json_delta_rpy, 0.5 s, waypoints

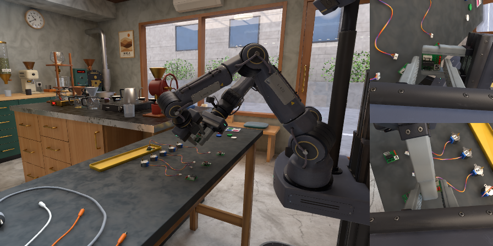R 460 219 91, 43 57 -70, 88 -44 18, 31. L 459 227 106, -14 -74 -66, -42 -56 72, 43. Camera 148 1040 349, 40 -89 -21, -91 -41 0

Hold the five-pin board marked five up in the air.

{"right": {"position": {"x": 5.9, "y": -12.8, "z": -4.1}, "rotation": {"roll": 0.4, "pitch": 0.3, "yaw": 1.9}, "grip": 0.19}, "left": {"position": {"x": 4.9, "y": 26.0, "z": 21.9}, "rotation": {"roll": 0.2, "pitch": -0.6, "yaw": 0.7}}}
